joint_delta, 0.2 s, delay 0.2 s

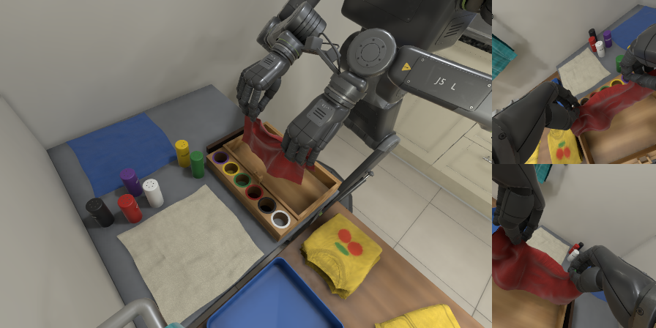R joints 36 7 -52 110 -1 -87 47, 467 46 208, 23 11 -97, 96 17 24, 0, tips 18 53 119, 23 60 126, 4 54 124, -13 53 122, -28 54 109. L joints 72 51 -81 117 51 -81 79, 448 184 209, -13 -9 -99, -97 -18 14, 0, tips 18 -49 120, 23 -61 126, 4 -56 124, -12 -54 122, -27 -55 109. Torso joints 397. Base. Camera 755 425 608, -37 -50 -78, -86 50 8

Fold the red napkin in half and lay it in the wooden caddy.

Rt502517490i498481492m501494497r500500500l500500500 Lt501480489i497520492m500505498r500500500l500500500 B500500500
